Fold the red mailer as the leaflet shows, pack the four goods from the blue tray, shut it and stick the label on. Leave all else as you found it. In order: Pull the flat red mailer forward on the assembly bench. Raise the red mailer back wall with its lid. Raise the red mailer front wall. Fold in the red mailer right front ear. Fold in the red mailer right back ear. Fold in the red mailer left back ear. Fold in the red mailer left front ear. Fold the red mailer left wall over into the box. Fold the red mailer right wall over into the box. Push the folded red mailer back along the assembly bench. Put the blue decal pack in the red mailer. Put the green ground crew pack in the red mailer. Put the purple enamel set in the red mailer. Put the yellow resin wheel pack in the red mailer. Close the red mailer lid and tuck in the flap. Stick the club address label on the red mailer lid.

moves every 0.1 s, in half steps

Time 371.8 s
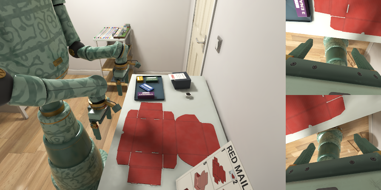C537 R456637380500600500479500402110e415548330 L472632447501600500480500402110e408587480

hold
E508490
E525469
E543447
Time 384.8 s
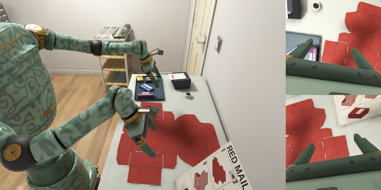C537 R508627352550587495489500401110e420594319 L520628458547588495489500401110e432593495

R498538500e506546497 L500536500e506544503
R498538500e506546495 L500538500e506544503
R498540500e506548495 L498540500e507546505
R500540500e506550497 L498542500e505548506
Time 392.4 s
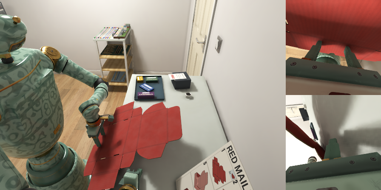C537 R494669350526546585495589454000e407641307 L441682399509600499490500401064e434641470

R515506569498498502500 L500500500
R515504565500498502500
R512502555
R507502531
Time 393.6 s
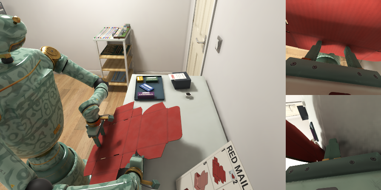C537 R498670365525546585495588453000e412642314 L441682399509600499490500401064e433641471

L508468501499502492515
L516438500498502484527e526464499
R500498500 L528432499498502478500e526462497
L544446496498500476510
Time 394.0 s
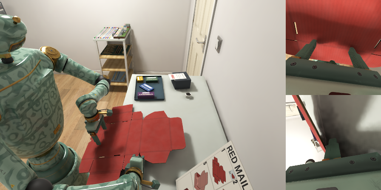C537 R498670365525546585495588453000e412642314 L444672399518598498489500401091e437635470

L575464490497500470500
L599482488497500466508
L601494490497500468500
R498498500500498500500 L586500491495500472500
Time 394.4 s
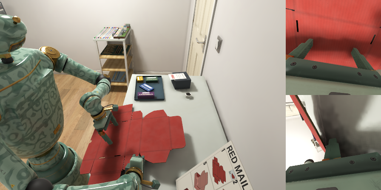C537 R498670365525546585495588453000e412642314 L463667397539592496489501401110e438634469

R494492503506496499500 L554512495496502482500
R490488505510496501500 L526524495499502490500
R488486505512496501500 L506532499500500496500
R490486503510496501500 L498532500
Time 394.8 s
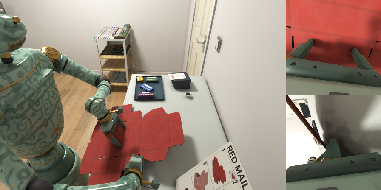C537 R496669365522542588495591458000e412642315 L470671396547588495488500401109e436637469

R494490503506498499500 L496534500
L496536500
R502494502502500500500 L494532501
hold
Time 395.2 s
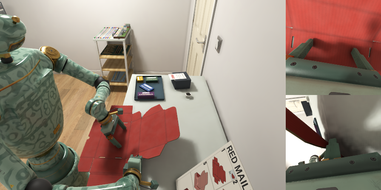C537 R495668366521539590496592461000e411642315 L471673396549587494489500401109e435638470

hold
hold
R499488506506498499500 L494526501505500506500
R495482511514494499500 L494526501507500505500
